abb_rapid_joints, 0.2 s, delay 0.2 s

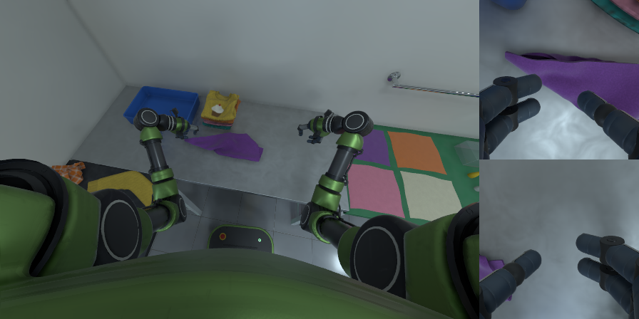R joints 18 14 113 52 -100 113, 573 -259 162, 28 11 -95, -35 -91 -21, 30, tips 0 -24 146, 12 23 147, -12 23 147. L joints 23 12 107 54 -101 96, 572 297 115, 34 -10 -94, 23 -95 19, 30, tips 0 24 145, 12 -23 146, -12 -23 147. Torso joints 598. Base. Head 5 62. Camera 98 6 784, 47 4 -88, 9 -100 0
T_ROB_R: MoveAbsJ [17.6,13.6,113.4,52.0,-100.3,112.8], vmax, fine, tool0;
T_ROB_R: g_MoveTo 29.5;
T_ROB_R: Set_thumb [0.0,-23.9,145.5];
T_ROB_R: Set_index [11.5,22.6,146.5];
T_ROB_R: Set_middle [-11.5,22.9,146.6];
T_ROB_L: MoveAbsJ [22.6,11.5,107.2,54.1,-100.8,95.8], vmax, fine, tool0;
T_ROB_L: g_MoveTo 30.1;
T_ROB_L: Set_thumb [0.0,24.2,145.0];
T_ROB_L: Set_index [11.5,-22.8,146.2];
T_ROB_L: Set_middle [-11.5,-23.2,146.7];
Set_torso [597.6];
Set_base [0.0,0.0,0.0];
Set_head [5.1,62.0];

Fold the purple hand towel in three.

T_ROB_R: MoveAbsJ [16.9,14.4,111.9,52.9,-102.1,112.4], vmax, fine, tool0;
T_ROB_R: g_MoveTo 30.2;
T_ROB_R: Set_thumb [0.0,-24.2,145.6];
T_ROB_R: Set_index [11.5,22.5,146.5];
T_ROB_R: Set_middle [-11.5,22.8,146.7];
T_ROB_L: MoveAbsJ [11.5,13.1,108.4,48.4,-97.2,106.9], vmax, fine, tool0;
T_ROB_L: g_MoveTo 30.3;
T_ROB_L: Set_middle [-11.5,-23.9,146.4];
